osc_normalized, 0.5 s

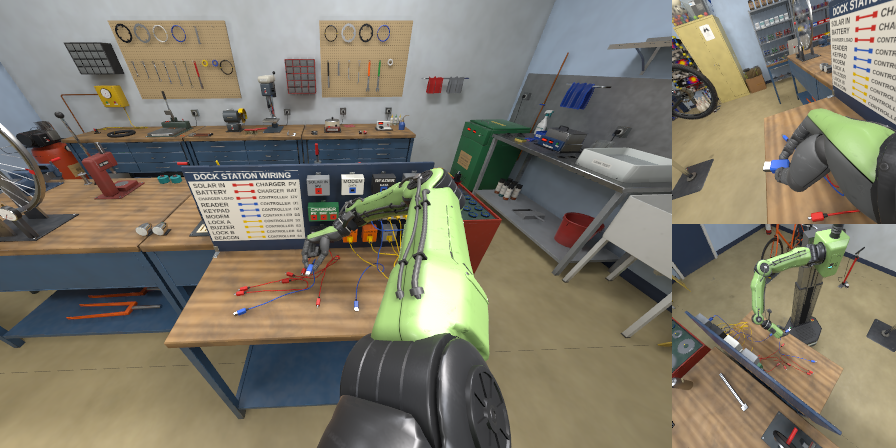R 400 -458 221, -13 73 -67, 99 12 -6, 2, tips 13 35 123, 16 59 124, 7 45 62, -10 43 56. Base. Head -60 36. Camera 87 -77 724, 41 -70 -58, -86 -50 0

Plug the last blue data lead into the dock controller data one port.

[0.034, 0.009, -0.010, -0.001, 0.008, 0.003, 1.00, 0.009, 0.002, 0.000, 0.000, 0.000, 0.000, 0.000, 0.000, 0.000, 0.000, 0.000, 0.000, 0.002, 0.000, 0.003, 0.000, 0.000]
